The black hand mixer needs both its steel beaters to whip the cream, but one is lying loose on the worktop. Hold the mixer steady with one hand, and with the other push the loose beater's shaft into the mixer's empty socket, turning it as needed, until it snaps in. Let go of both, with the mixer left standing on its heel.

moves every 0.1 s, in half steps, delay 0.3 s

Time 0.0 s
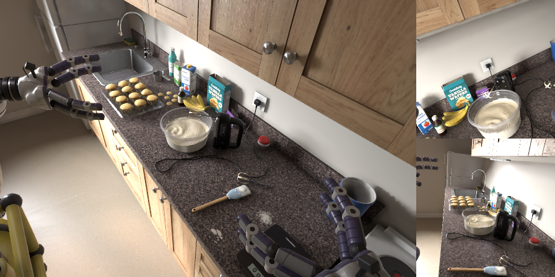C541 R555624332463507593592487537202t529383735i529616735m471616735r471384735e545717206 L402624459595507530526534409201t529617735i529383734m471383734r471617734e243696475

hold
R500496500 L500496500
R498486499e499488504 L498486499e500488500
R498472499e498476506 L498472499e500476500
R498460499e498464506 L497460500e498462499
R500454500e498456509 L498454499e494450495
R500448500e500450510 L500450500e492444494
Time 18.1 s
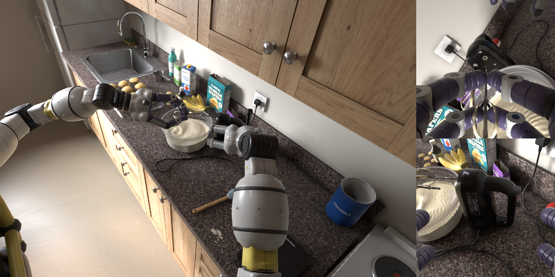C541 R538672453492558581600509504160t529407735i529592735m471592735r471407735e532677279 L480671485594532514486571431000t529513734i529489733m471486734r471514734e294691489

R497522533 Lt500498499i500503499m500507497r500493497
R499510517 Lt500501501i500499501m500503499r500497499
hold
hold
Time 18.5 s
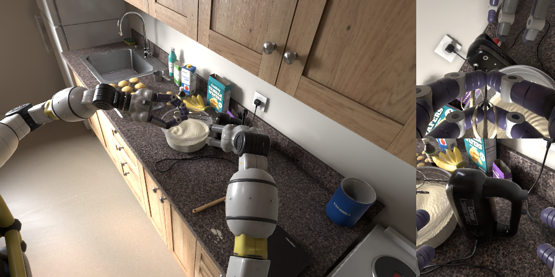C541 R537680464493558581600509503160t529407735i529592735m471592735r471407735e527679288 L481671485594532515487571430000t529512733i529490732m471486734r471514734e295691489

Lt500497498i500504498m500507497r500493497
R500500503 Lt500495498i500507497m500510496r500490496
R500512520 L503502500t500495498i500507497
R500522538 L507502501t500501501i500499501m500503499r500497499
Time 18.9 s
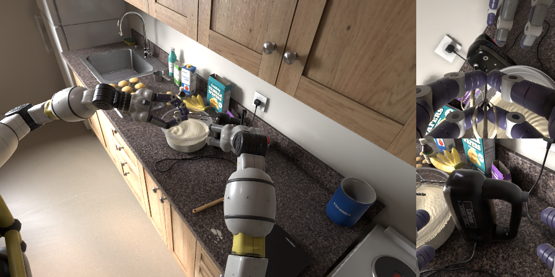C541 R537680465494557582600508502160t529407735i529592735m471592735r471407735e526679289 L481671485594532514487571430000t529513734i529489733m471486734r471514734e295691489

R499528547 L509504502
R498528544 L510502500
R499522534 L508500499t500499499i500502499m500505498r500495498
R499516527t500509500i500495500m500495500r500505500 L509500502t500496498i500506497m500509496r500491496
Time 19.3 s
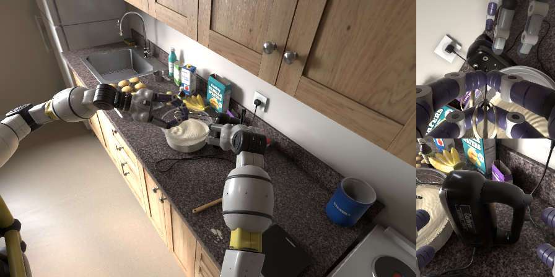C541 R537683471493557582600508503160t529407735i529592735m471592735r471407735e524679293 L482671485594532515487571430000t529513734i529489733m471486734r471514734e295691489

Rt500515500i500489500m500489500r500511500 L509502502t500495498i500507497m500510496r500490496
R499502504i500489500m500489500r500511500 L508502499t500498499i500503498m500507497r500493497
Rt500505500i500489500m500489500r500511500 L508502499t500501500i500499500m500503499r500497499
Rt500491500i500500499m500489500r500512500 L507500501
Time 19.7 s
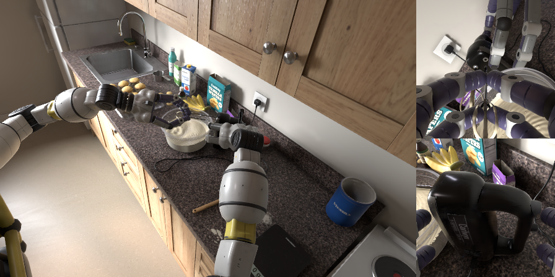C541 R537688478493557582600509503152t529413735i529590735m471590735r471410735e519678299 L484671485594532514487571430000t529512733i529490733m471486734r471514734e298692489

Ri500501500m500488500r500512500 L506502502500498500500
Rm500488500r500512500 L506500499t500497499i500504499m500507497r500493497
Rm500488500r500512500 L506502499t500495498i500507497m500510496r500490496
Rt500511500i500491500m500495499r500506499 L504502501t500495498
